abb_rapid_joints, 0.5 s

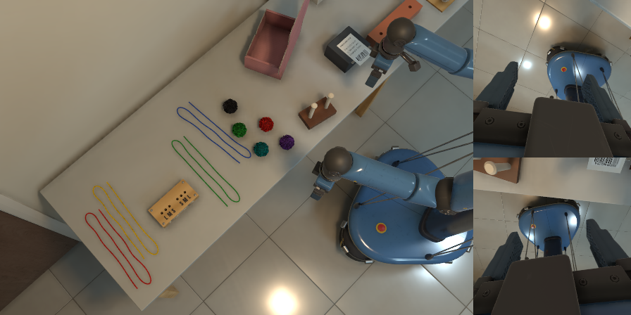R joints -18 8 107 0 -115 18, 452 -93 1034, 0 0 -100, 0 -100 0, 94. L joints 14 2 102 0 -105 -14, 436 306 969, 0 0 -100, 0 -100 0, 94. Torso joints 845. Base. Camera 492 750 2366, 15 -26 -95, -87 -49 0
T_ROB_R: MoveAbsJ [-18.3,8.1,107.2,0.0,-115.2,18.3], vmax, fine, tool0;
T_ROB_R: g_MoveTo 94.0;
T_ROB_L: MoveAbsJ [14.1,2.1,102.5,0.0,-104.6,-14.2], vmax, fine, tool0;
T_ROB_L: g_MoveTo 94.0;
Set_torso [845.0];
Set_base [0.0,0.0,0.0];

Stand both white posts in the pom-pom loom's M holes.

T_ROB_R: MoveAbsJ [-18.3,8.2,107.1,0.0,-115.1,18.3], vmax, fine, tool0;
T_ROB_L: MoveAbsJ [10.9,2.8,101.6,-0.2,-104.0,-10.9], vmax, fine, tool0;
T_ROB_L: g_MoveTo 54.0;
